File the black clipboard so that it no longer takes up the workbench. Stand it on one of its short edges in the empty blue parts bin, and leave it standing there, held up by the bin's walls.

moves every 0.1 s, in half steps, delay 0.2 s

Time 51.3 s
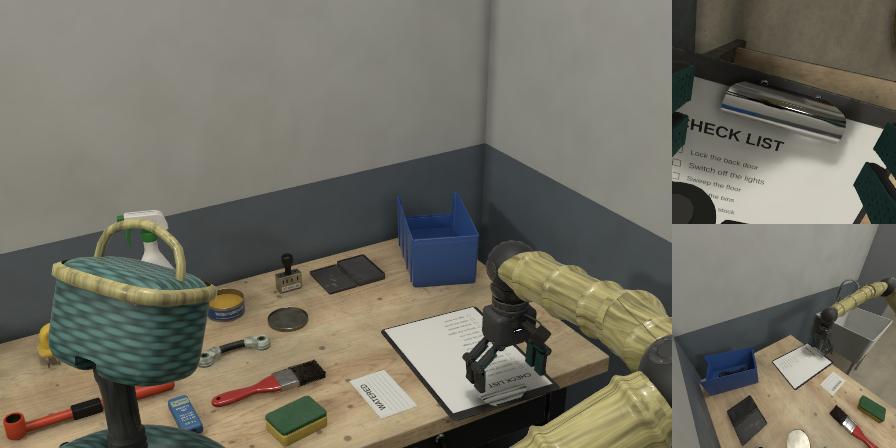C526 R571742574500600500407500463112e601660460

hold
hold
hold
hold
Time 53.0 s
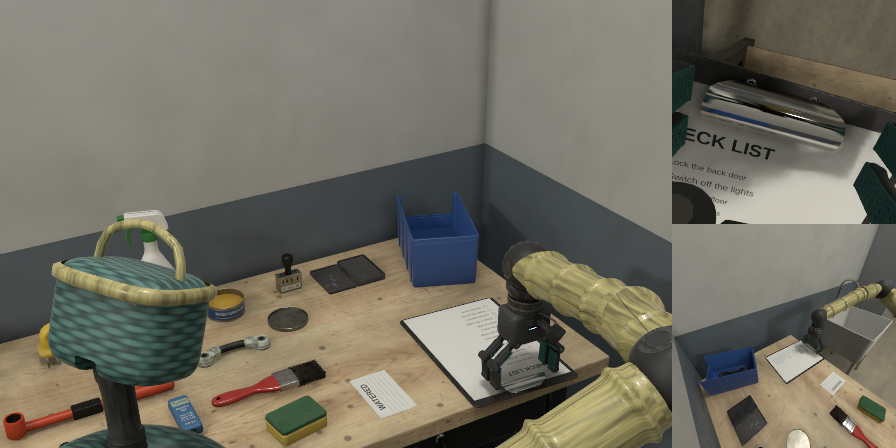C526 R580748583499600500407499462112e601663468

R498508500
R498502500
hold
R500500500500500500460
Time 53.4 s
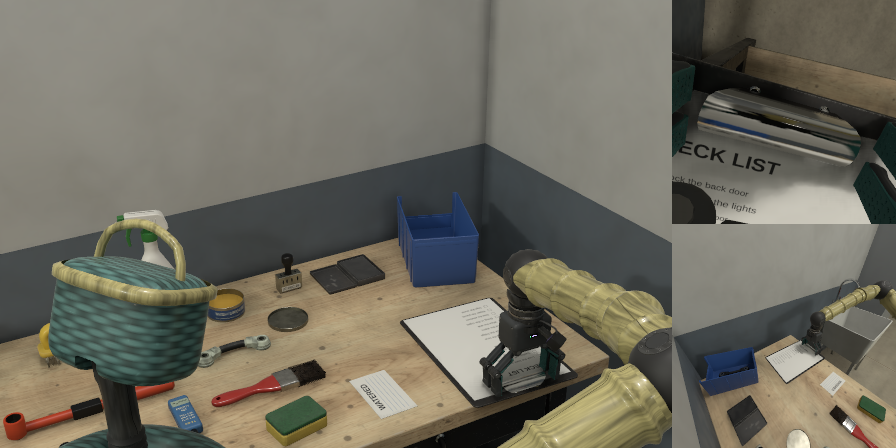C526 R580751583500600500407500462112e601663468

R500500500500500500460
R498500500500500500460
R498500500500500498490
R498498500500500500490
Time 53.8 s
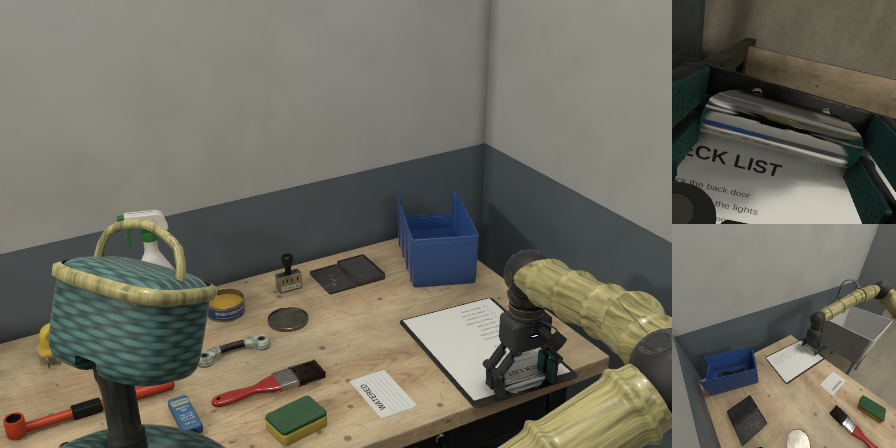C526 R580751583500600500407500462099e601663468

R498500500500500500490
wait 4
R498478502496496498500
R498456502492494496500
R496434504490490496500e482474514
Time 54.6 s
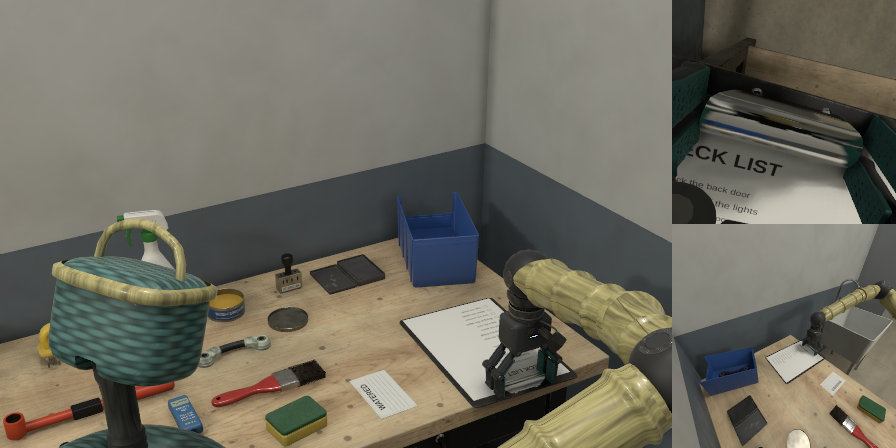C526 R580750583500600499408500461099e600662469

R496416506490488494500e478470515
R496404508486486492500e469462523
R494396512484484492500
R494394514482482490500
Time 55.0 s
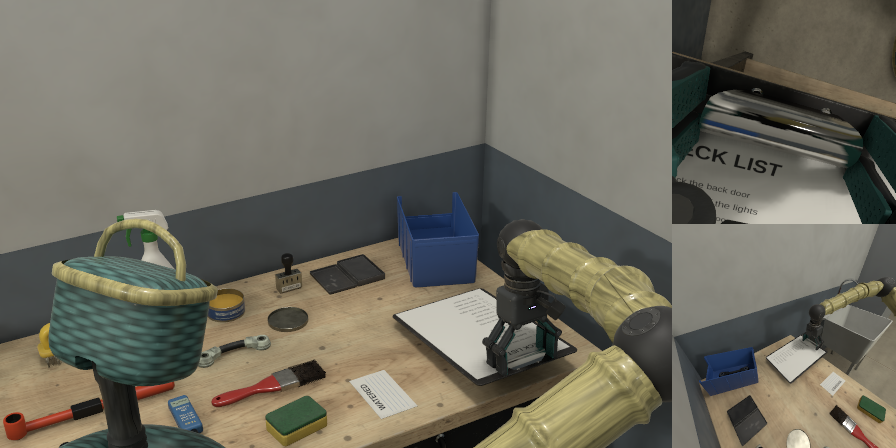C526 R580731585507599487412500452099e595655473

R494392514482480488500e451452537
R494394518482478486500e449458539
R493394522482478486500e441452542
R491396526482478484500e419436544
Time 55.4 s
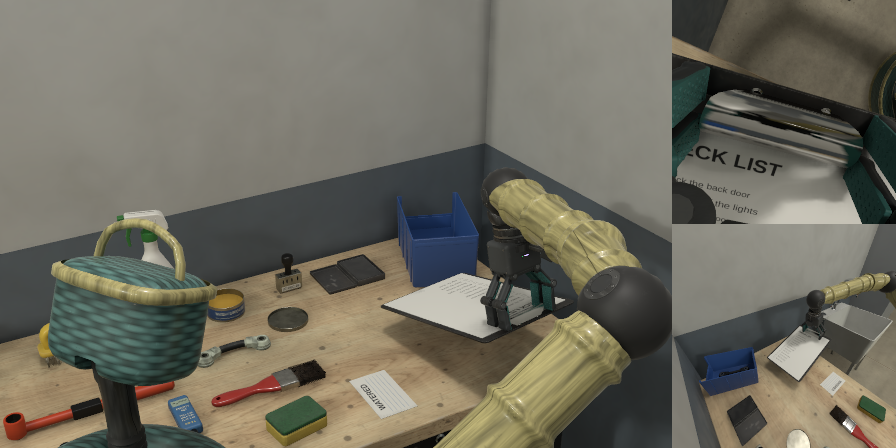C526 R579708588519595476421500438099e584645481

R491398530482476482500e399424545
R489402534482474482500e381422545
R489406538485474480500e379430543
R489412540487474478500e385444543
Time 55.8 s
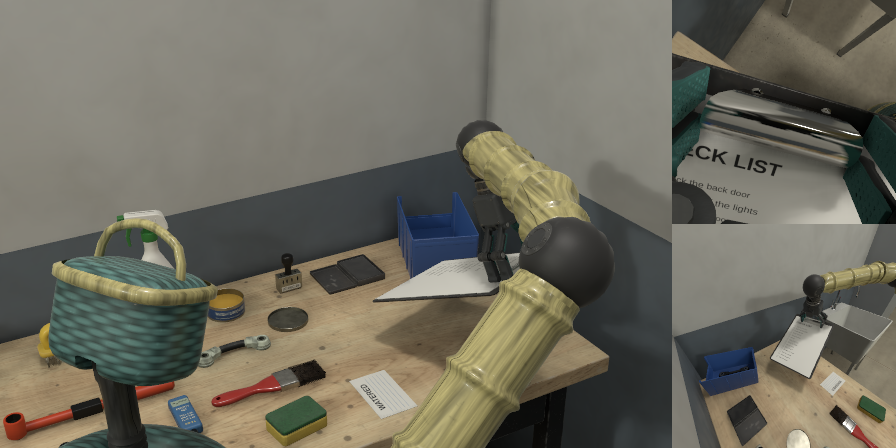C526 R577687595535588467434499425099e563630492

R491418542487472478500e401462539
R489424548489472478500e403472539
R489430552489472478500e411480538
R487434554491472478500
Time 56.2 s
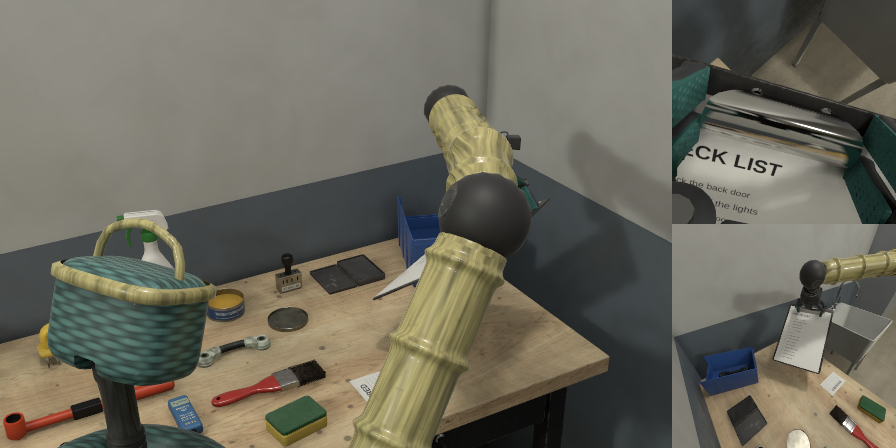C526 R575670604555577468451500413099e540621501

R486440558491472478500
R486446562493472478500
R484452566495470476500
R482454568495470476500
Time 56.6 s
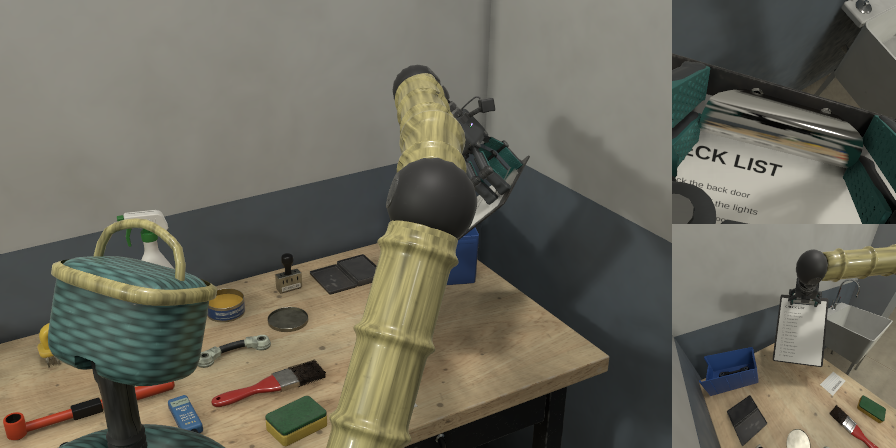C526 R573659615571566475467499406099e527621509

R482458570495470478500
R482464578497470478500e469514529
R480468579499470476500e473514527
R480472583501468476500
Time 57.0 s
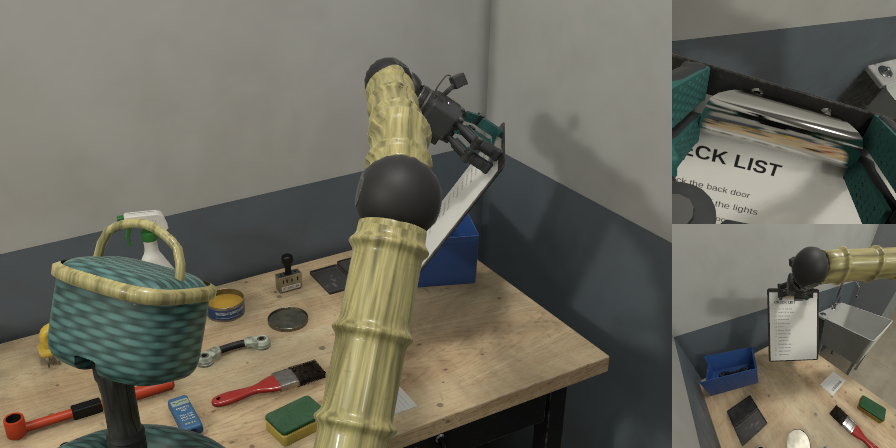C526 R569650631585552490489499401099e518623516

R478474587501468476500
R478476589503468478500
R475482593503468478500
R477484595505468478500e483530536
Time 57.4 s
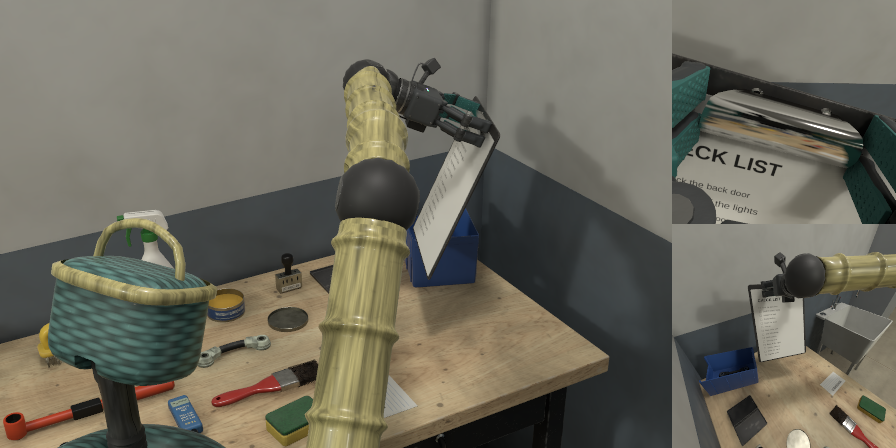C526 R564645650593536510511500401099e511627523

R473488599507468478500e487534538
R475492603507468478500e485538540
R473494603507468480500e485542544
R471496603507470480500e487548546
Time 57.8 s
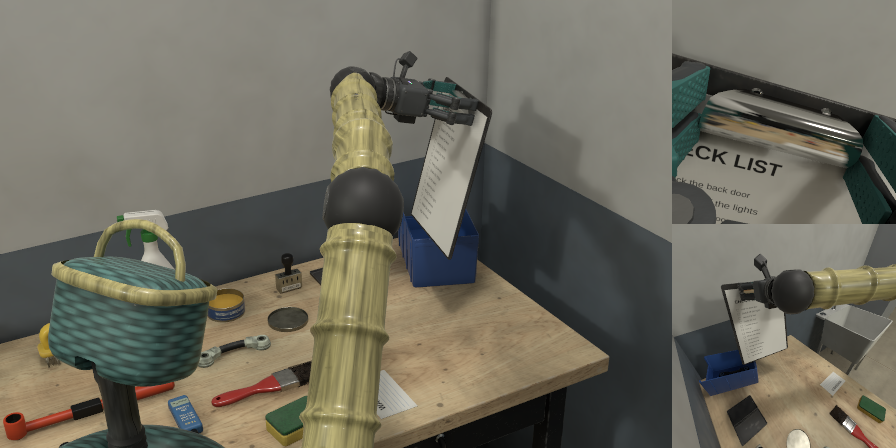C526 R558642674592519535535500406099e507635532

R471498601508470482500e489554548
R475500595508472484500e497560548
R478502583508476486500e499560544
R482502566506480488500
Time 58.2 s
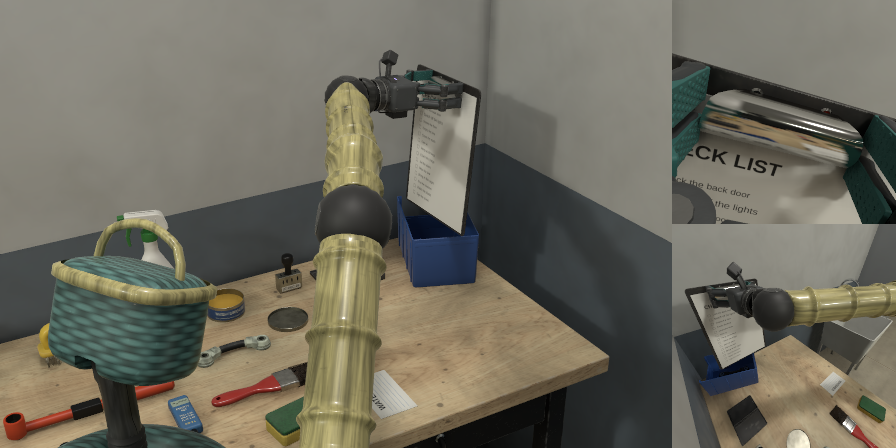C526 R552642695585506553553500415099e504647543

R487502546504486492500
R493498524504492496500
hold
hold
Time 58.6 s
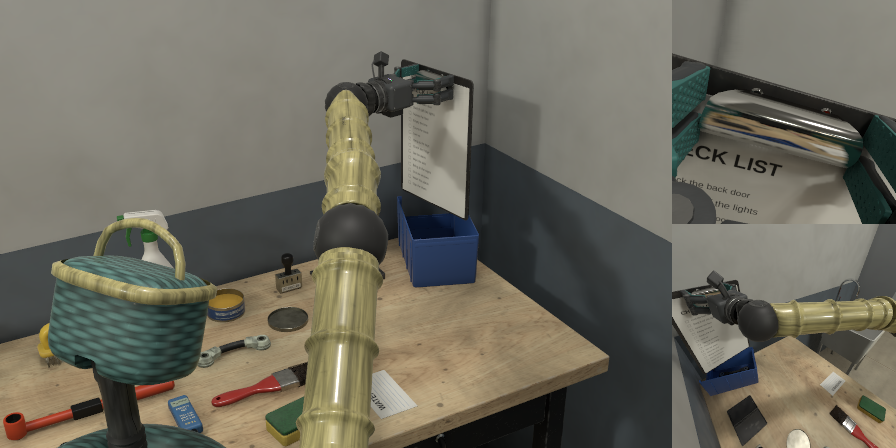C526 R550642704580500560560501420099e503656549

hold
R504504500498500500500
R508512500
R508520500
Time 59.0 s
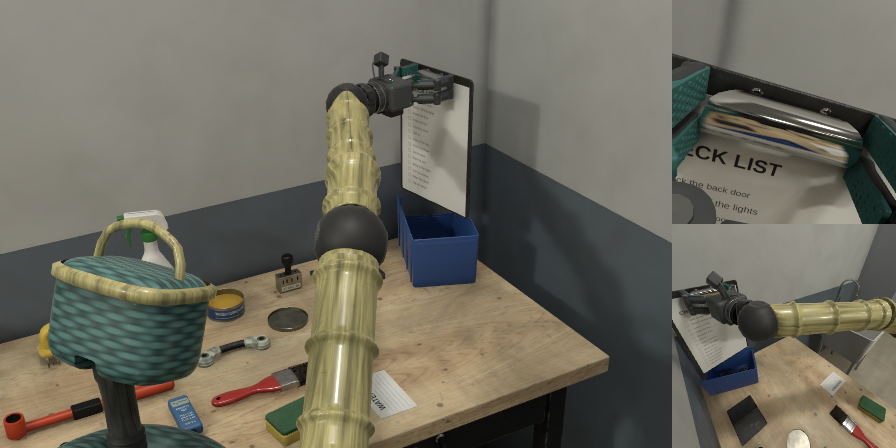C526 R550643704580501560560500420099e503656549

R506526498
R502534498
R500540498
R500548496
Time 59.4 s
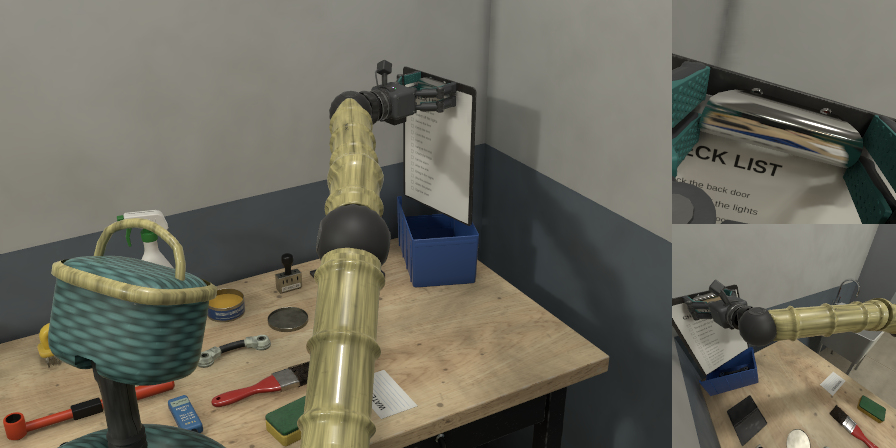C526 R551649704580500560560500420099e504655548

R500552494e508496496
R500552492e508494494
R500554490498500500500e504492494
R498548490e500492496
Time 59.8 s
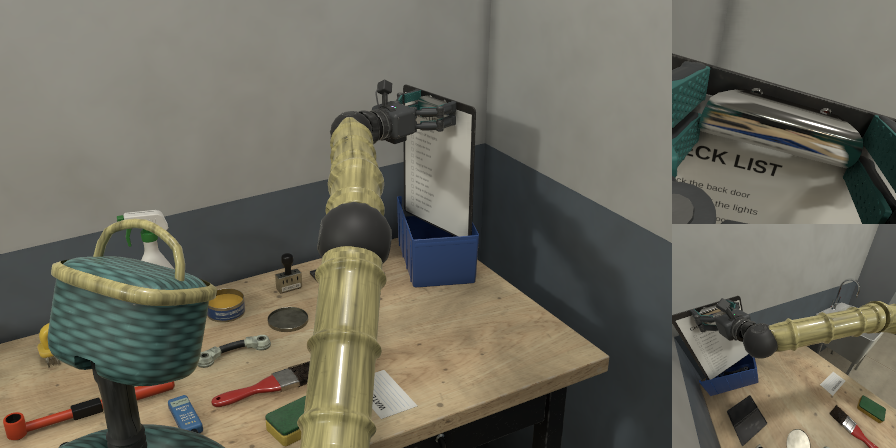C526 R552662702580500560560500420099e505654547

R498540492e500498500
R498530496e500500502
R500522498
R498510500
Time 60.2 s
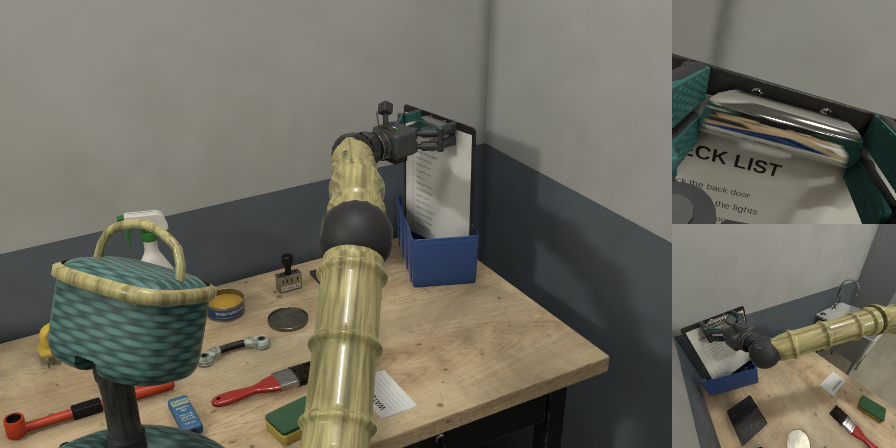C526 R551670701580501560560499420099e505653547

hold
hold
hold
R500498498
R500502498
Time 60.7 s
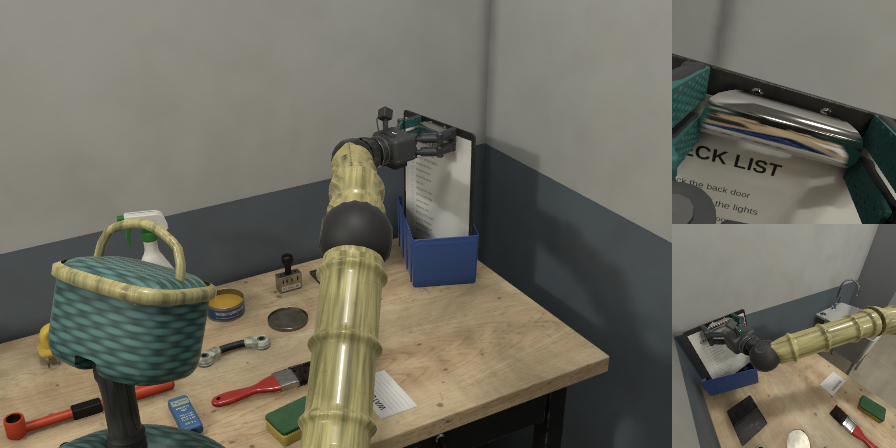C526 R551671701580501560560499420099e505653547

R500506496
R498510496
R498510498
R500510500
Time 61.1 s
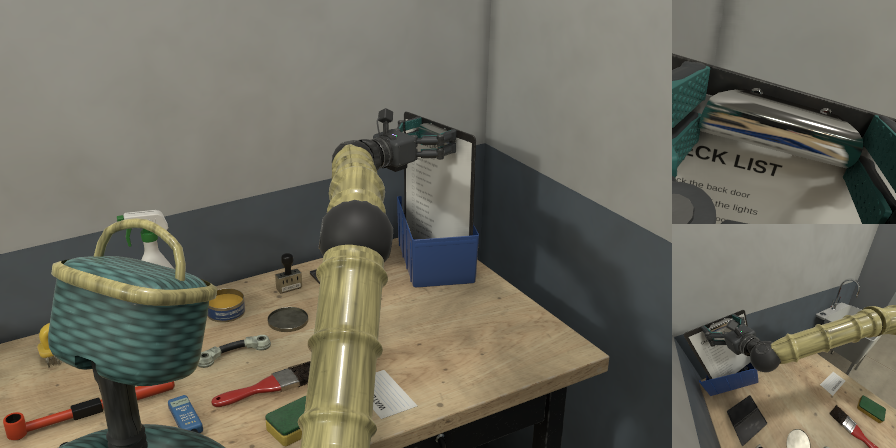C526 R551673701580501560560499420099e505653547

R500510500
R500510498
R500498500
R500498502
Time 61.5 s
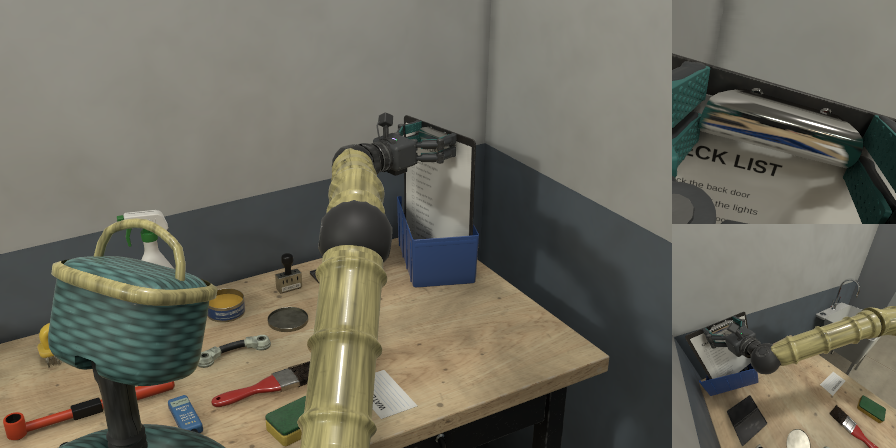C526 R551674700580500560560500420099e505653547

hold
hold
hold
hold
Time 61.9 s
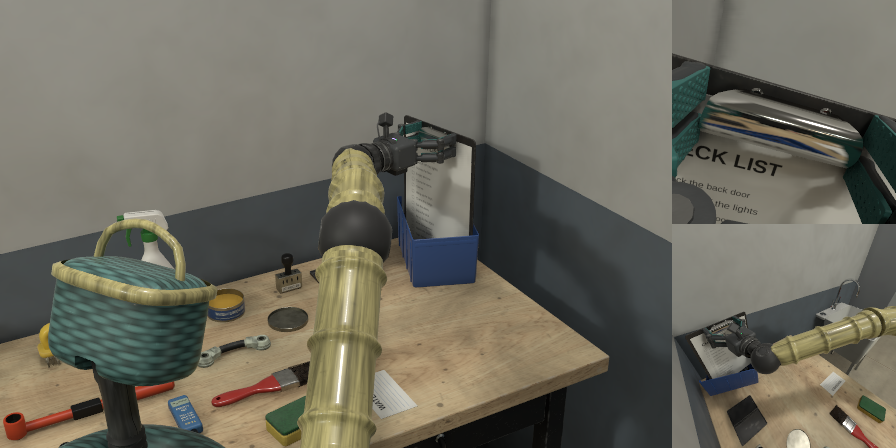C526 R551674701580501560560499420099e505653547

R488500490504500494500
R476502481506500490500
R470502481506502488500
R474502483506502490500
R482502488504502494500
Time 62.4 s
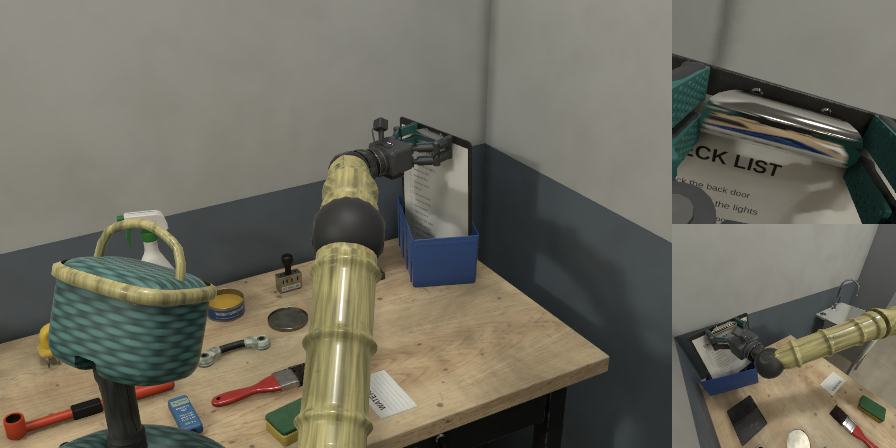C526 R547675697580493560560499420099e501650545

R490502490502502496500
hold
hold
R498500498
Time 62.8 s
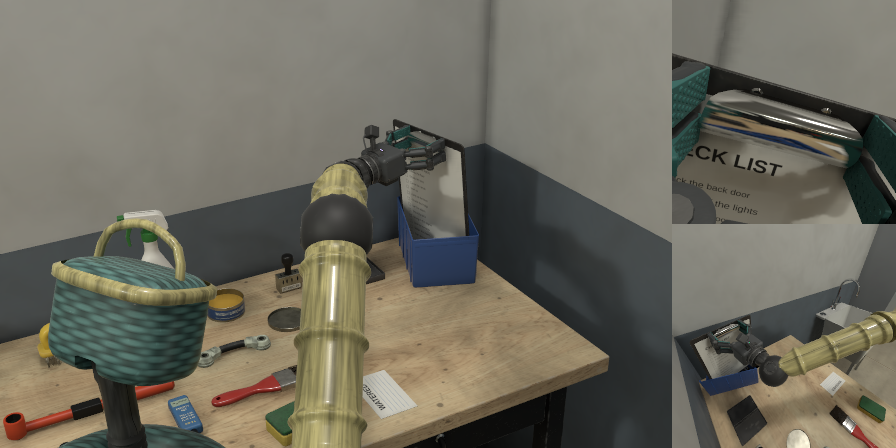C526 R545675696579489560560500420099e498649545

hold
R498500498498500500512
hold
hold
hold
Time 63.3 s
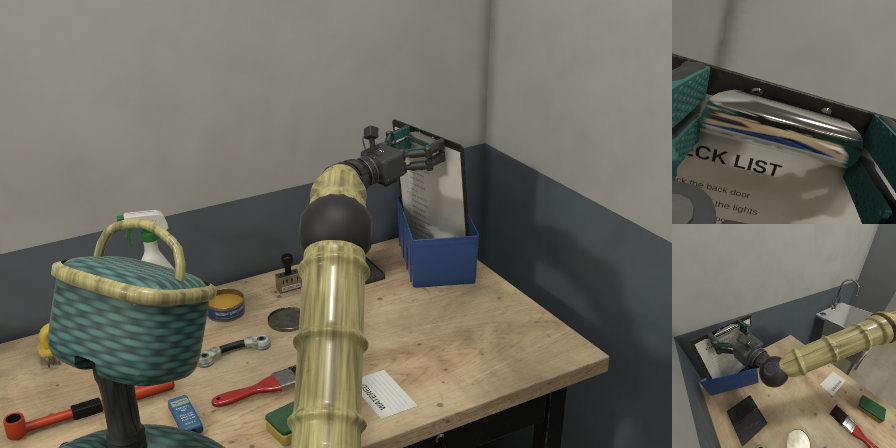C526 R545675696579489560560499420109e498649545

R498500500
R488500492
R476502483e492484488
R463500473e486474482
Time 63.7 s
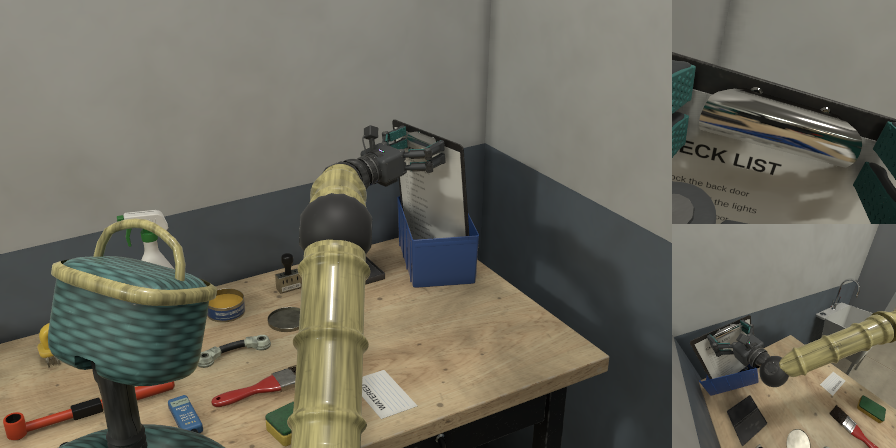C526 R544676695579489560560499420112e497648544

R453500463e475466475
R439496454e465458469
R429490448e461456465
R427482446e481456463
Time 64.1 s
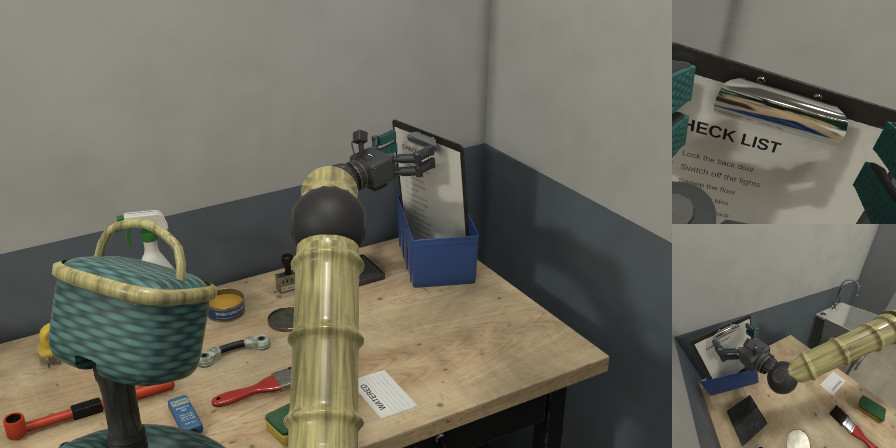C526 R534676687579489560560499420112e492641539

R431480450e499460464
R447478461e497468472
R461480473e489478478
R478488485
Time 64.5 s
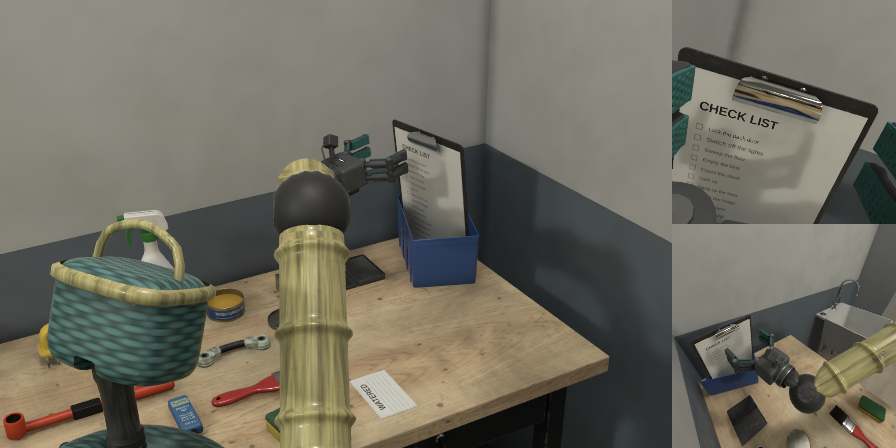C526 R521672677579489560560499420112e489632531

hold
hold
hold
R498498500
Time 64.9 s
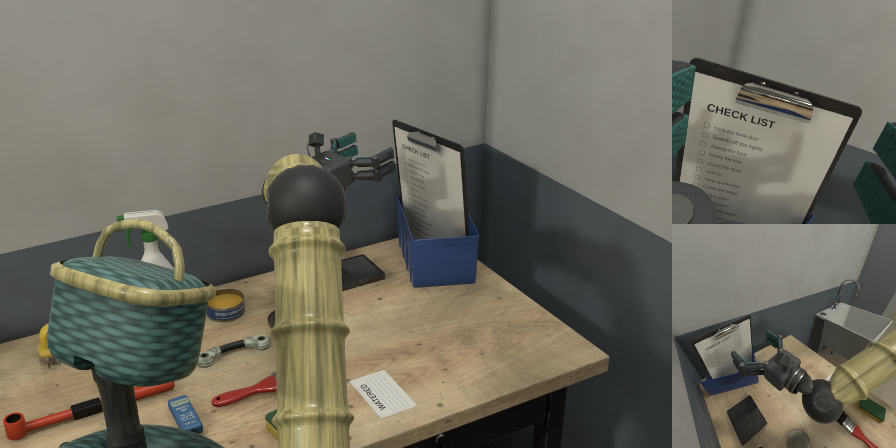C526 R517670675579490560560499420112e488631530

hold
hold
hold
hold
